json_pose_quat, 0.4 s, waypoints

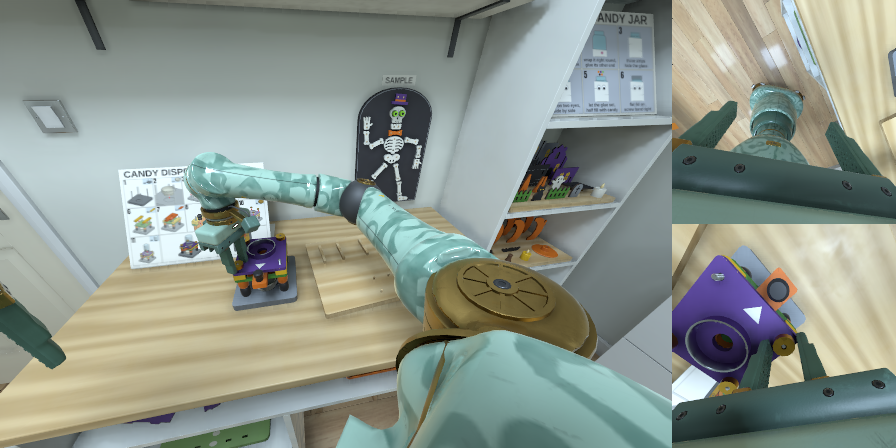R 544 -304 127, 0 0 -100, -23 97 0, 31. L 412 18 285, 0 0 -100, 0 -100 0, 110. Base. Head -60 32. Camera 143 -78 481, 43 -73 -53, -86 -51 0
{"right": {"position": [0.544, -0.304, 0.127], "rotation": [0.001, 0.116, -0.993, -0.002], "gripper": 0.031}, "left": {"position": [0.412, 0.018, 0.285], "rotation": [0.000, -1.000, 0.000, 0.000], "gripper": 0.110}, "base": [0.000, 0.000, 0.000], "head": [-1.039, 0.555]}

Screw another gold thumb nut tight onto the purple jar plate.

{"right": {"position": [0.545, -0.303, 0.126], "rotation": [-0.001, 0.535, -0.845, -0.004]}}
